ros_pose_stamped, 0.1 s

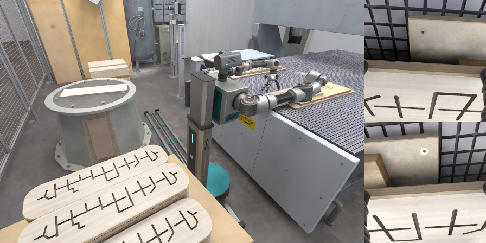R 731 -158 977, 1 28 -96, -100 4 1, 126, tips 0 -76 145, 23 103 129, 0 74 146, -23 103 129. L 746 90 976, -3 -28 -96, 100 -7 -1, 126, tips 0 75 145, 23 -103 129, 0 -73 147, -23 -102 129. Base. Camera -786 -1002 1679, 39 75 -53, 89 -46 0
right_pose: {position: {x: 0.7307, y: -0.1581, z: 0.9773}, orientation: {x: -0.684, y: 0.716, z: 0.099, w: 0.098}}
right_gripper: {position: 0.1261}
right_thumb: {thumb_x: 0.0000, thumb_y: -0.0756, thumb_z: 0.1447}
right_index: {index_x: 0.0230, index_y: 0.1027, index_z: 0.1291}
right_middle: {middle_x: 0.0000, middle_y: 0.0739, middle_z: 0.1460}
right_ring: {ring_x: -0.0230, ring_y: 0.1031, ring_z: 0.1286}
left_pose: {position: {x: 0.7457, y: 0.0896, z: 0.9762}, orientation: {x: 0.725, y: 0.675, z: -0.105, w: 0.094}}
left_gripper: {position: 0.1261}
left_thumb: {thumb_x: 0.0000, thumb_y: 0.0748, thumb_z: 0.1449}
left_index: {index_x: 0.0230, index_y: -0.1029, index_z: 0.1288}
left_middle: {middle_x: 0.0000, middle_y: -0.0734, middle_z: 0.1465}
left_ring: {ring_x: -0.0230, ring_y: -0.1025, ring_z: 0.1292}
base: {forward: 0.0000, left: 0.0000, turn_left: 0.000}

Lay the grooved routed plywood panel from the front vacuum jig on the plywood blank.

right_pose: {position: {x: 0.7304, y: -0.1568, z: 0.9638}, orientation: {x: -0.680, y: 0.719, z: 0.103, w: 0.097}}
right_thumb: {thumb_x: 0.0000, thumb_y: -0.0754, thumb_z: 0.1449}
right_index: {index_x: 0.0230, index_y: 0.1029, index_z: 0.1289}
right_middle: {middle_x: 0.0000, middle_y: 0.0746, middle_z: 0.1467}
right_ring: {ring_x: -0.0230, ring_y: 0.1029, ring_z: 0.1287}
left_pose: {position: {x: 0.7447, y: 0.0882, z: 0.9633}, orientation: {x: 0.723, y: 0.677, z: -0.106, w: 0.089}}
left_thumb: {thumb_x: 0.0000, thumb_y: 0.0753, thumb_z: 0.1448}
left_index: {index_x: 0.0230, index_y: -0.1025, index_z: 0.1287}
left_middle: {middle_x: 0.0000, middle_y: -0.0730, middle_z: 0.1461}
left_ring: {ring_x: -0.0230, ring_y: -0.1030, ring_z: 0.1286}
base: {forward: 0.0001, left: 0.0001, turn_left: 0.000}
